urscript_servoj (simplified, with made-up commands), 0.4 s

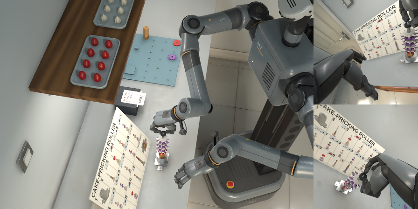R joints 93 22 -89 90 64 -90 122, 583 86 1051, -3 4 -100, 84 -53 -5, 7, tips 17 28 108, 25 60 109, 6 44 67, -13 41 60. L joints 21 93 -35 131 50 -54 61, 530 301 1049, 1 0 -100, -100 0 -1, 96, tips 17 13 122, 29 -106 123, 6 -107 125, -18 -107 121. Torso joints 738. Base. Camera 841 835 2437, -16 -53 -83, -96 28 1
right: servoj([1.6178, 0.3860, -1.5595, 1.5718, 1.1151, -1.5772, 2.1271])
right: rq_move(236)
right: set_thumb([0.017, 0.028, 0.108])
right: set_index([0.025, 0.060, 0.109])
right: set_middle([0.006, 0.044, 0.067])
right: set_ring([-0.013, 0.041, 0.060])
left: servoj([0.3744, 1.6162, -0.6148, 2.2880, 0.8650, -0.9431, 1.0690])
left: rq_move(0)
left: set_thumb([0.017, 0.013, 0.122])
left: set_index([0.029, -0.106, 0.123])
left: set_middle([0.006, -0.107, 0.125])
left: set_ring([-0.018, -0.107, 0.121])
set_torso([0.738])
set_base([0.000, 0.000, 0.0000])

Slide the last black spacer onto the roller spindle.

right: servoj([1.5832, 0.3646, -1.5859, 1.5517, 1.0790, -1.5506, 2.1429])
right: rq_move(255)
right: set_thumb([0.018, 0.031, 0.107])
right: set_index([0.025, 0.058, 0.108])
right: set_ring([-0.014, 0.041, 0.060])
set_base([0.000, 0.000, -0.0001])
